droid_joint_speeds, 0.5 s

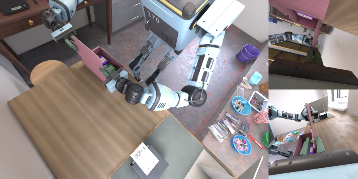R joints 85 48 -61 77 -32 70 -84, 553 -174 911, -8 98 -18, 99 7 -9, 20. L joints 75 32 -50 93 118 -48 120, 539 15 911, 5 -98 -18, 99 7 -8, 5. Torso joints 369. Base. Camera 741 332 1448, -40 -23 -89, -71 69 15

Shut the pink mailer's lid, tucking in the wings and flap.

[0.07, -0.04, 0.06, -0.46, 0.01, 0.43, -0.15, 0.94, 0.00, 0.00, 0.00, 0.00, 0.00, 0.00, 0.00, 1.00, 0.000, 0.000, 0.000, 0.000]
